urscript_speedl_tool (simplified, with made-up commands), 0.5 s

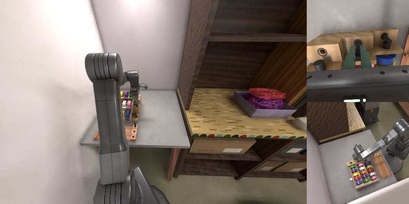R -136 508 679, 1 100 0, -3 0 -100, 10. Base. Camera 619, 0 60 80, 100 0 0

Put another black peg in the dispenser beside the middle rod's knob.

speedl(in_tool([0.000, 0.001, 0.038, 0.00, 0.00, 0.00]), a=5)
rq_move(255)
set_base([0.000, 0.000, 0.000])
